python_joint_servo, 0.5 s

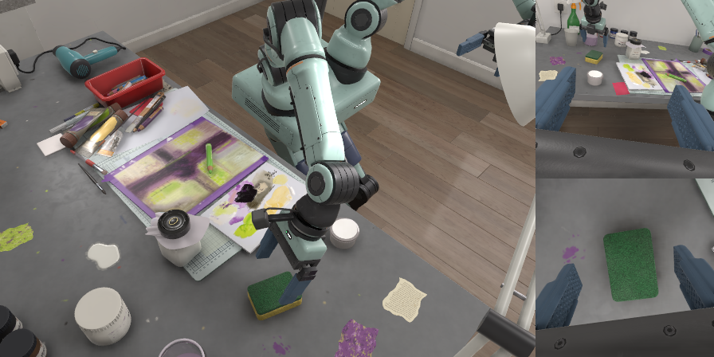R joints 21 24 -13 78 142 -57 94, 323 -570 99, -13 -41 -90, -95 32 -1, 94. L joints 16 18 8 101 57 92 51, 317 81 275, -18 -98 -7, -98 18 0, 94. Torso joints 254. Camera 613 -851 778, -51 47 -72, 68 73 -1
right.servo_j([0.369, 0.426, -0.227, 1.366, 2.486, -0.990, 1.644])
right.gripper.move(0.094)
left.servo_j([0.276, 0.318, 0.135, 1.761, 0.990, 1.603, 0.892])
left.gripper.move(0.094)
torso.move(0.254)

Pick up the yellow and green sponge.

right.servo_j([0.385, 0.447, -0.224, 1.356, 2.506, -0.987, 1.640])
right.gripper.move(0.091)
